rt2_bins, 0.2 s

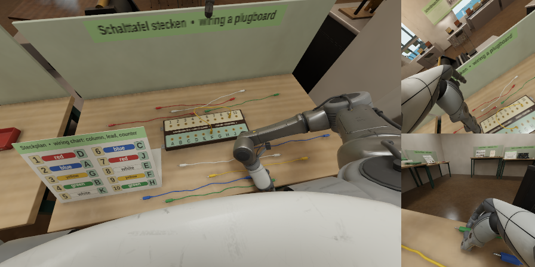R 224 -352 803, 0 -58 -82, -100 1 0, 1, tips 18 38 121, 19 61 123, 7 49 68, -11 47 60. L 553 -106 1361, 0 0 -100, -100 0 0, 73, tips 9 10 133, 16 -112 134, 6 -47 80, -11 -44 71. Base. Head -10 59. Camera 122 -14 1498, 50 -9 -86, -18 -98 0

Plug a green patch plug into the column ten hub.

0 129 128 140 128 128 128 255 128 128 128 128 128 128 128 128 128 128 128 128 128 128 128 128 128 128 73 128 128 128 128 128 128 128 128 128 128 128 128 128 128 128 128 128
